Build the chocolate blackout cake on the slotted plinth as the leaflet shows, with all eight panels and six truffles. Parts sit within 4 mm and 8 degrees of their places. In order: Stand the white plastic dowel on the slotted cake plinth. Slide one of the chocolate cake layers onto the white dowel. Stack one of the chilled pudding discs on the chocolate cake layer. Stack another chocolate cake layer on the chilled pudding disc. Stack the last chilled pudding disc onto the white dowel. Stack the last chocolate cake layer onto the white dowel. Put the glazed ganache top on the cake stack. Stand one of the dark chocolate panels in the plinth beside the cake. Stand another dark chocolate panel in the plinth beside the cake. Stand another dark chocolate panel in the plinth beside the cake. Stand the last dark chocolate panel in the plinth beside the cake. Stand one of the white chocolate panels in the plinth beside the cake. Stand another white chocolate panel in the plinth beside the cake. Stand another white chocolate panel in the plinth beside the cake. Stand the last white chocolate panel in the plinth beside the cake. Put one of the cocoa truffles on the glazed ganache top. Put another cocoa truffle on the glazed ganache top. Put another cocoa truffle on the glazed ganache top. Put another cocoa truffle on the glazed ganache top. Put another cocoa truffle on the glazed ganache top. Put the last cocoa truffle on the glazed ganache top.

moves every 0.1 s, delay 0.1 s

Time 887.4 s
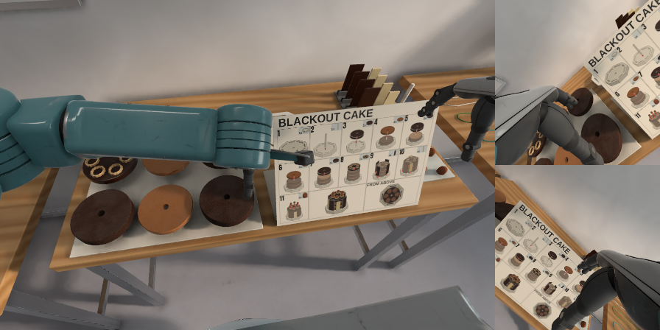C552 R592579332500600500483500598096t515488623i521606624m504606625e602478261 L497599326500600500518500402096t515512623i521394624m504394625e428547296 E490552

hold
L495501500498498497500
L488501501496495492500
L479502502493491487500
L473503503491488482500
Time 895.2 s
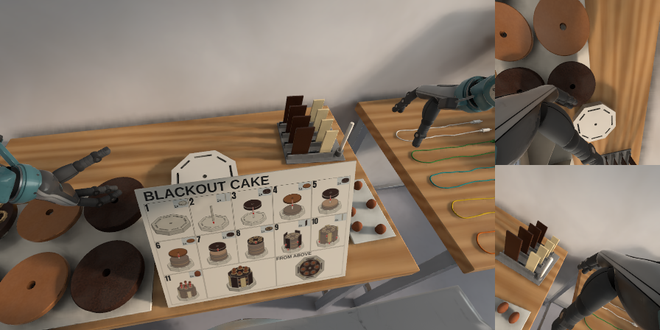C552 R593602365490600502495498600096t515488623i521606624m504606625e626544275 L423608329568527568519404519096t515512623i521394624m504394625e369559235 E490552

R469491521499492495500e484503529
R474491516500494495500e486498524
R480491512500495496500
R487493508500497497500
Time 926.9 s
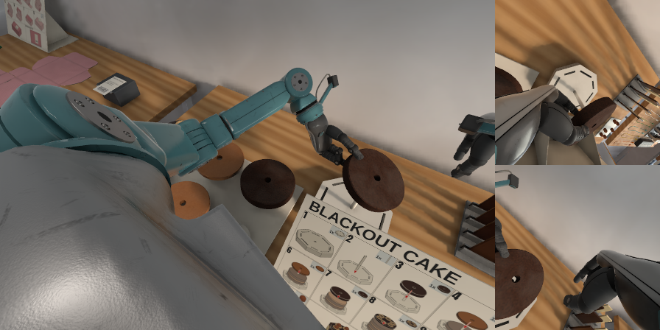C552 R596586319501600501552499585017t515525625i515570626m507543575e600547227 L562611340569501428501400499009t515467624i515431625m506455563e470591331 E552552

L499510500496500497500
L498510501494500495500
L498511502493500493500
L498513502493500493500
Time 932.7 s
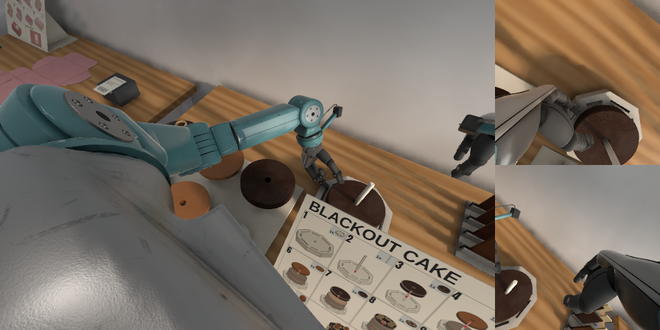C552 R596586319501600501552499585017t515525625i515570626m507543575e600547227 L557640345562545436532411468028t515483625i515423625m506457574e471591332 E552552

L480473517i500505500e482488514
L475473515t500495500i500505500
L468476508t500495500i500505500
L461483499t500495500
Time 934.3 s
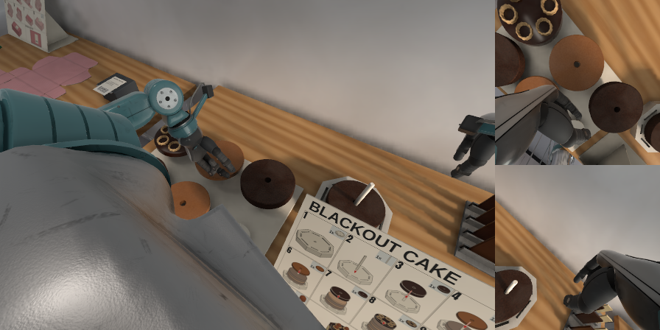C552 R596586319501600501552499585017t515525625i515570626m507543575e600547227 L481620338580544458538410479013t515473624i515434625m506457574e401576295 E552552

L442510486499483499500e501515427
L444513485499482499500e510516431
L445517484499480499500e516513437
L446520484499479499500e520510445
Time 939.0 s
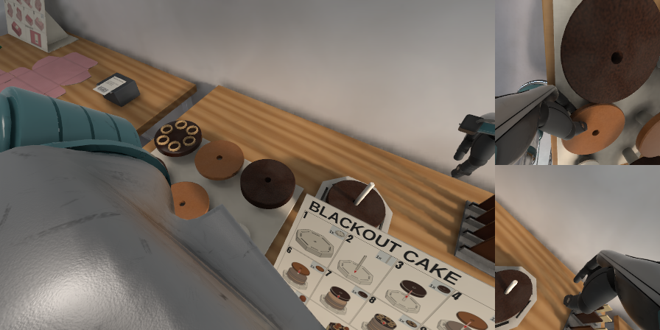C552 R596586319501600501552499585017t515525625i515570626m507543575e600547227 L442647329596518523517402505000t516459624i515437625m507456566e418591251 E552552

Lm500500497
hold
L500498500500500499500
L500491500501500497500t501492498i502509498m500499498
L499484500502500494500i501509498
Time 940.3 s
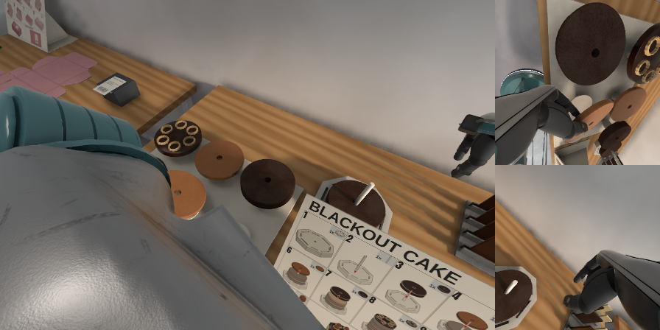C552 R596586319501600501552499585017t515525625i515570626m507543575e600547227 L441628329597497524497400499000t516460624i515437626m507455562e416588249 E552552

hold
hold
hold
L510492501500503499500
L522483503500507499500
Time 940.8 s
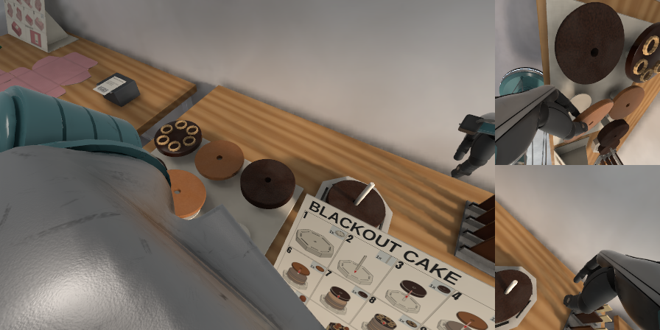C552 R596586319501600501552499585017t515525625i515570626m507543575e600547227 L441628329597496524496400499000t516461624i515437626m507455562e416588249 E552552

L534474505500510500500
L541469507500512500500
L545466507500513499500
L546466507500513499500e494505525
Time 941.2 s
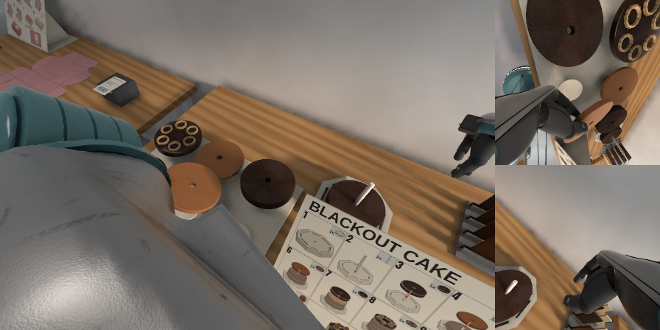C552 R596586319501600501552499585017t515525625i515570626m507543575e600547227 L456617331600497508497400500000t516461624i515437626m507455562e413588254 E552552

L548469507500513499500e495508531
L550473508501514499500e496509538
L552479508500514499500e499510545
L554484508500514500500e505511550
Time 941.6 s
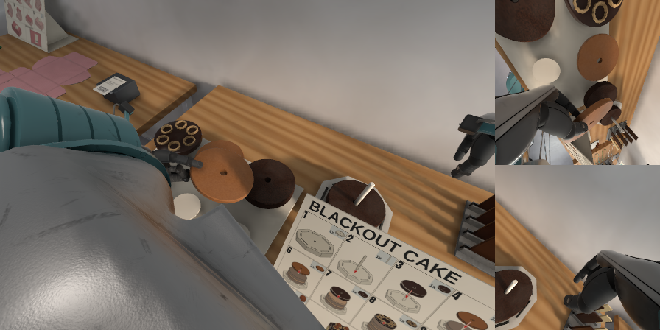C552 R596586319501600501552499585017t515525625i515570626m507543575e600547227 L477605333599496488497400500000t516461624i515437626m507455562e411591270 E552552

L556490508500513500500
L557494508500513499500
L557498508500513499500
L557499508501513500500
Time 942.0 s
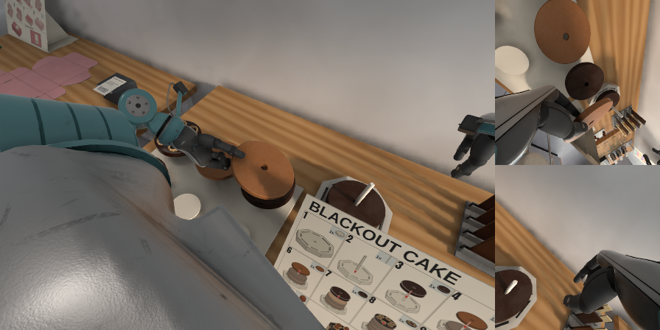C552 R596586319501600501552499585017t515525625i515570626m507543575e600547227 L501601335595496469497400502000t516461624i515437626m507455562e418596293 E552552

L557500508501513500500
L558500509500513500500e541504551
L558500509500512500500e548502546
L559500508500512500500e553500541
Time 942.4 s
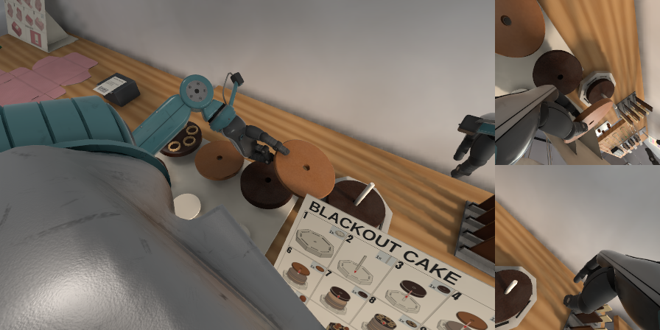C552 R596586319501600501552499585017t515525625i515570626m507543575e600547227 L525601338587497451498400502000t516461624i515437626m507455562e434597315 E552552

L559500508500513499500e558497536
L558500508500513499500e562494530
L554500507500512500500
L549502505501510500500
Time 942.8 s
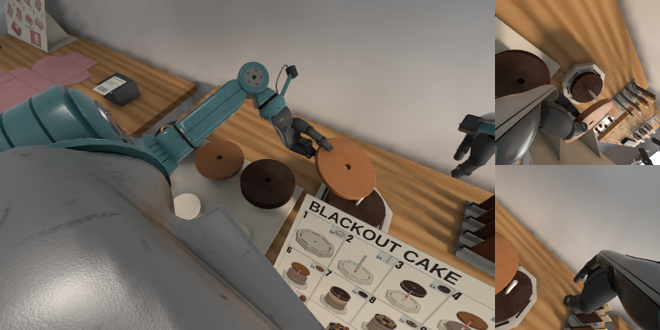C552 R596586319501600501552499585017t515525625i515570626m507543575e600547227 L551601341574497433498400502000t516461624i515437626m507455562e459594329 E552552

L538508502501507499500
L526514499500504499500
L515519496
L508519496
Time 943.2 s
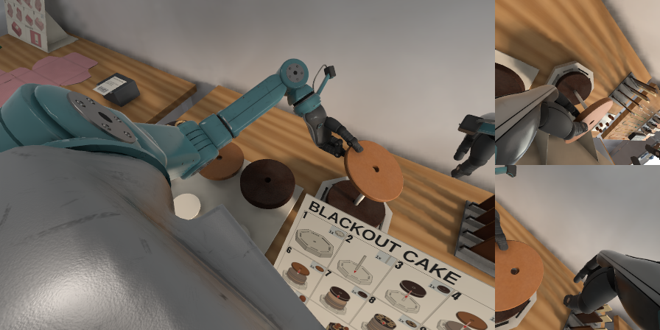C552 R596586319501600501552499585017t515525625i515570626m507543575e600547227 L562606341569498428498400502000t516461624i515437626m507455562e472592330 E552552

L504513497500500500500
L501505499
hold
hold
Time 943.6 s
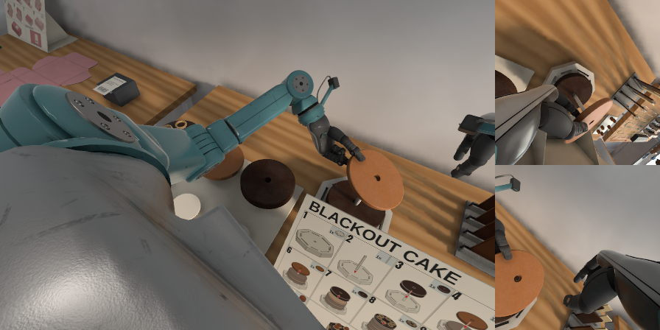C552 R596586319501600501552499585017t515525625i515570626m507543575e600547227 L564610340569498428499400502000t516461624i515437626m507455562e473592330 E552552

hold
hold
hold
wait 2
L500503499499500499500
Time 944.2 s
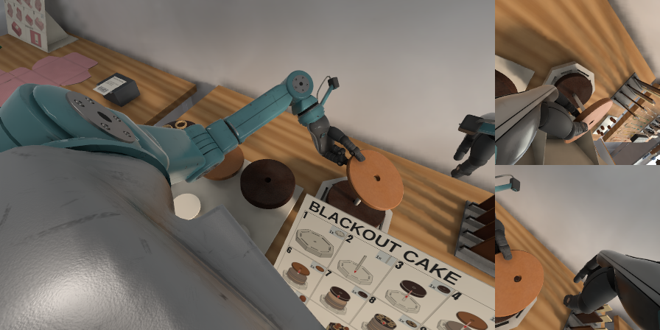C552 R596586319501600501552499585017t515525625i515570626m507543575e600547227 L564610340569498428499400502000t516461624i515437626m507455562e473593330 E552552

L501507498498500499500
L501509498498500498500
L501509499498500498500
L500509500497500497500
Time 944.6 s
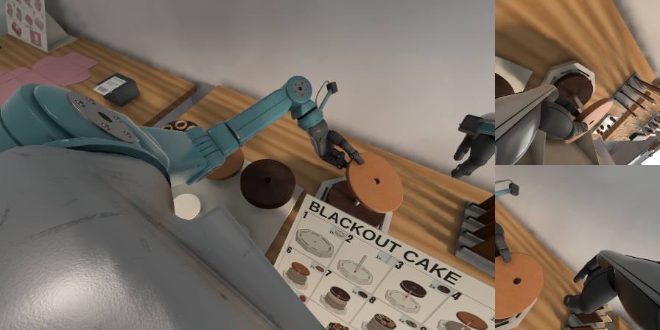C552 R596586319501600501552499585017t515525625i515570626m507543575e600547227 L564614340569495428497400504000t516461624i515437626m507455562e473594328 E552552

L499510500496500496500
L498512501495500495500t500493498
L498513501494500495500
L497515501494499495500
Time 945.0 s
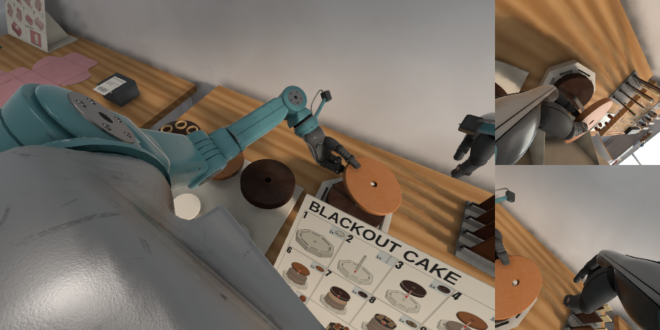C552 R596586319501600501552499585017t515525625i515570626m507543575e600547227 L563618340568486428490401511000t516461624i515437626m507455562e475595327 E552552

L497517501495499495500
L496519501495500495500
L496519502495500495500
L496518501
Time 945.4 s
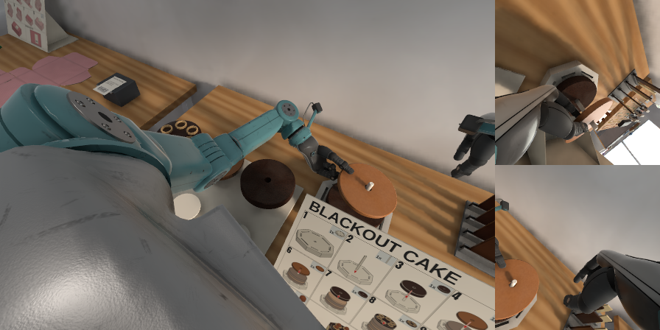C552 R596586319501600501552499585017t515525625i515570626m507543575e600547227 L561627341567475430483403519000t516461625i515437626m507455562e478595326 E552552

L497515501500500500500
L499509500504500504500
L500504500508500507500
L500502499509500509500
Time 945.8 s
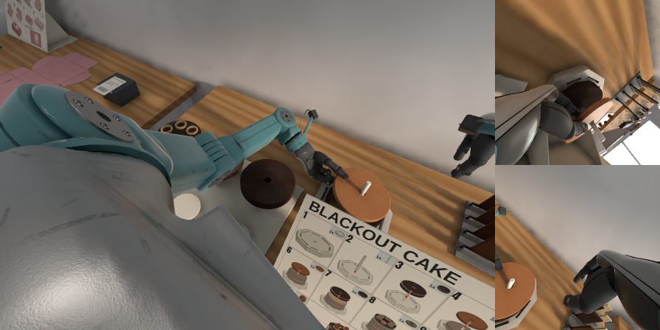C552 R596586319501600501552499585017t515525625i515570626m507543575e600547227 L561631341568482429488402513000t516461625i515437626m507455562e477595326 E552552

L500502499509500509500
L500503499509500509500
L501502499510500509500
L501502499510500509500
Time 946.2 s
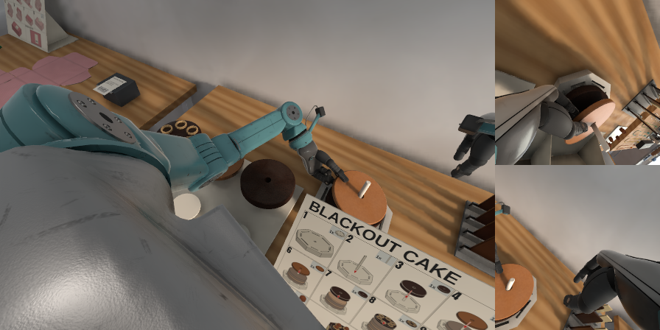C552 R596586319501600501552499585017t515525625i515570626m507543575e600547227 L561632340569502428501400499000t516461624i515437626m507455562e474595326 E552552

L501502499509500509500
L501502499508500508500
L501500499507500506500
L501499500504500504500
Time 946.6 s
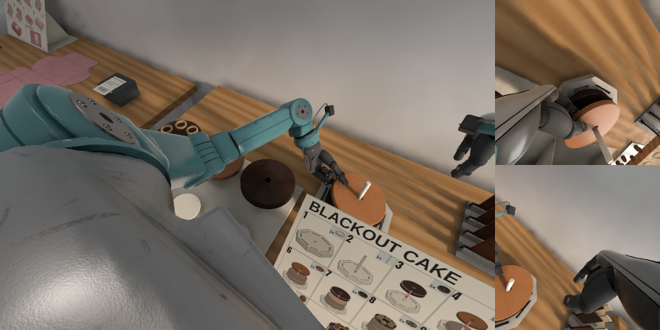C552 R596586319501600501552499585017t515525625i515570626m507543575e600547227 L562634340568519429513402487000t516459624i515437626m507455562e473595327 E552552

hold
L500500500
hold
hold
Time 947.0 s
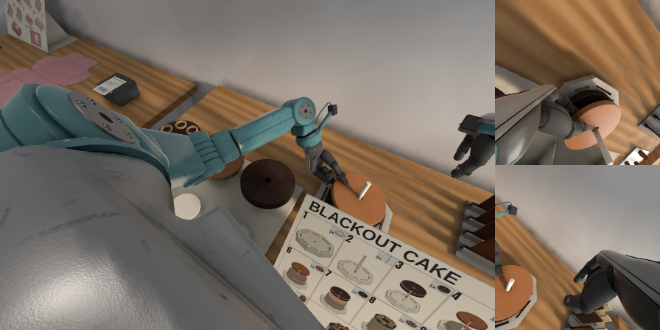C552 R596586319501600501552499585017t515525625i515570626m507543575e600547227 L562634340568520429515402486000t515459624i515437626m507455562e473594327 E552552

hold
L501500499504500503500t500497499i500505499
L502500498507500506500t499500500i500501500
L503499498509500509500t500501500i500499500
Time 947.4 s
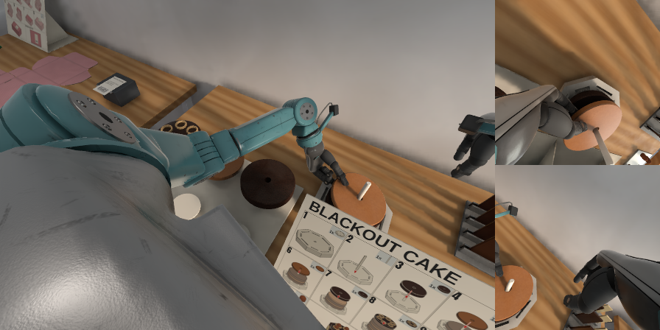C552 R596586319501600501552499585017t515525625i515570626m507543575e600547227 L562634340567527431519404481000t515459624i515436626m507455562e473594327 E552552

L503499498510500510500t500502500i500499500
L502499498510500509500t500503500i500499499
L502499498507501507500t500504500i500499499
L501499498504501504500t500513500i500493499m500501504
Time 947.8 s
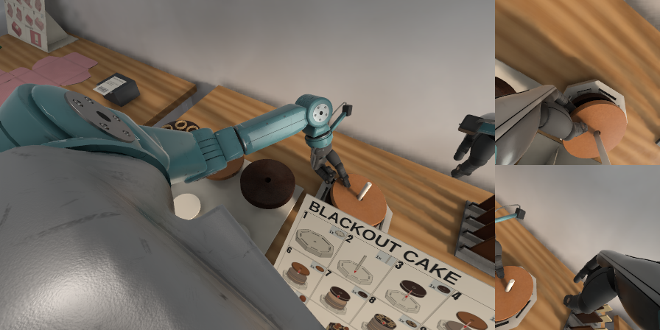C552 R596586319501600501552499585017t515525625i515570626m507543575e600547227 L563634339562544435530410468003t515462624i515432626m507455562e475593329 E552552

L500500499t500513500i501492499m500501506
L497500503t500511500i501493499
L494499507m500500506
L492499508m500500506
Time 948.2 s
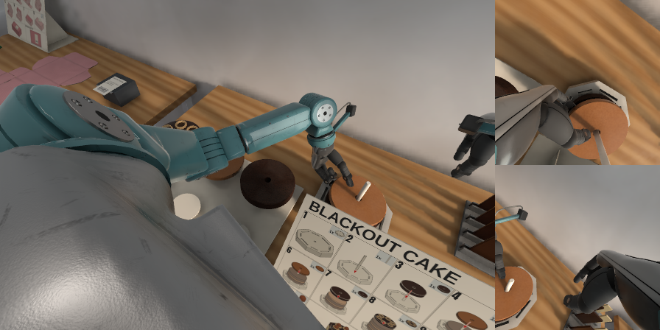C552 R596586319501600501552499585017t515525625i515570626m507543575e600547227 L562634340561546435531411467020t515475624i516423625m507456569e475592329 E552552

L492500508i500501500
L492500508i500503500m500500503
L492500508
L493500508i500505500
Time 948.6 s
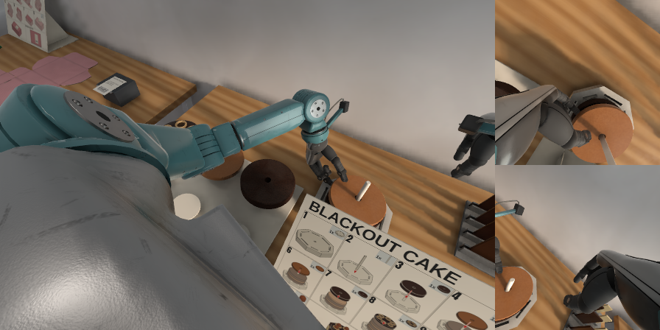C552 R596586319501600501552499585017t515525625i515570626m507543575e600547227 L559634344561545435531411467020t515476624i516424625m507457574e473592330 E552552

L493500507
Li499503500
Li499503500
L500500500i500503500
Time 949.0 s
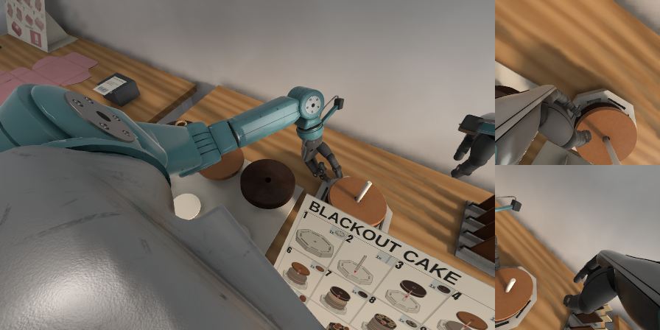C552 R596586319501600501552499585017t515525625i515570626m507543575e600547227 L557634346561545435531411467018t515476624i515429625m507457574e472591331 E552552

hold
L499499501t500505500i500497500
L494491507
L487481513
L481475516
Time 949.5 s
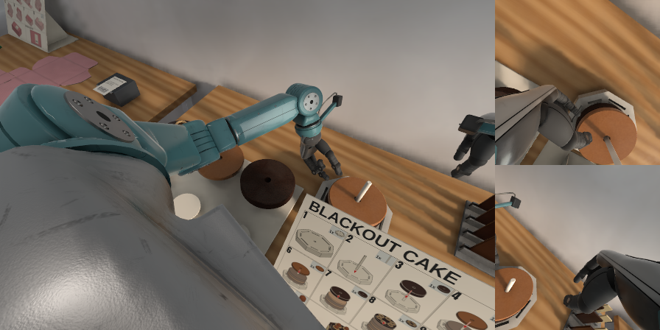C552 R596586319501600501552499585017t515525625i515570626m507543575e600547227 L554630348561545436532411467024t515480624i515426625m507457574e470590333 E552552

L476474515500499500500
L470481509499495499500
L463489503499490499500
L453496497498486499500e442500491
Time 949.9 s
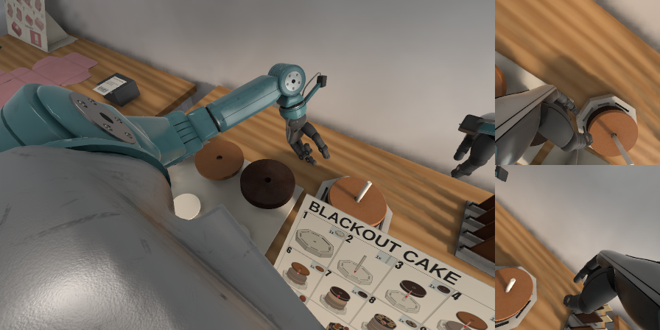C552 R596586319501600501552499585017t515525625i515570626m507543575e600547227 L542622353567545440533411470024t515481624i515426625m507457574e457588334 E552552

L446499493498484498500e434498485
L443500490498484498500e432495477
L442500490499484498500e436493470
L443500490499484498500e442492463
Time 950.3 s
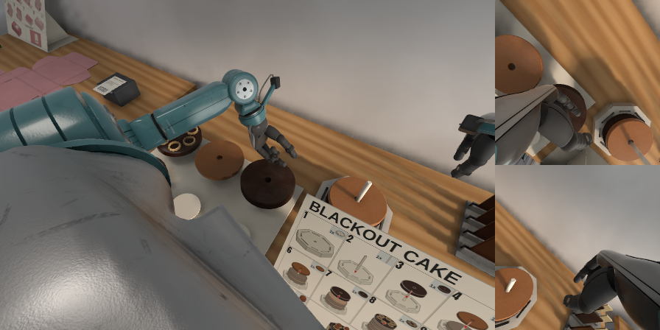C552 R596586319501600501552499585017t515525625i515570626m507543575e600547227 L519622350580542457537409480024t515481624i515426625m507457574e429587325 E552552

L443502489498484499500e449495455
L443502489498484498500
L442501490499483498500
L442501490499483498500
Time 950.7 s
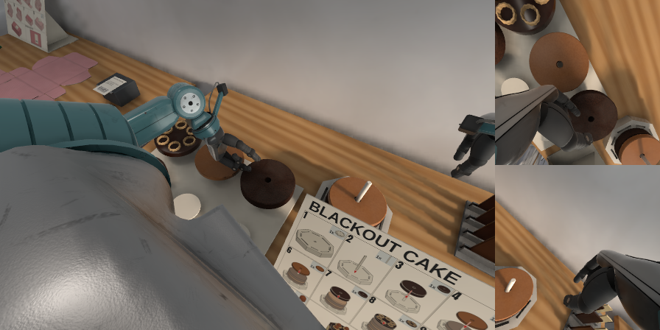C552 R596586319501600501552499585017t515525625i515570626m507543575e600547227 L495622346590539478537408490024t515481624i515426625m507457574e410585303 E552552

L442502490499483499500
L443502490499484499500
L444501490499484498500
L444501490500483498500e500497443
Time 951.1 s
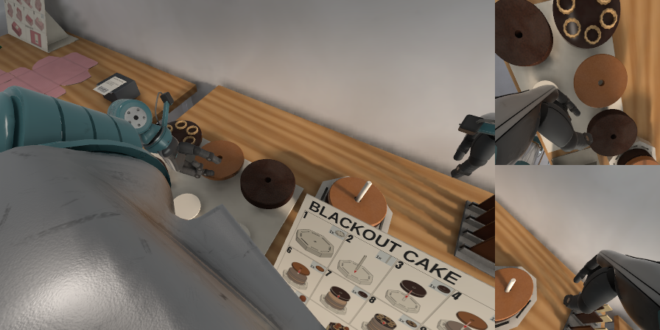C552 R596586319501600501552499585017t515525625i515570626m507543575e600547227 L471622343593536500536407500024t515481624i515426625m507457574e402581278 E552552

L444502490500483498500e508502445
L444504489500483498500e509498452
L445506490500483498500e507493460
L445509490500483498500
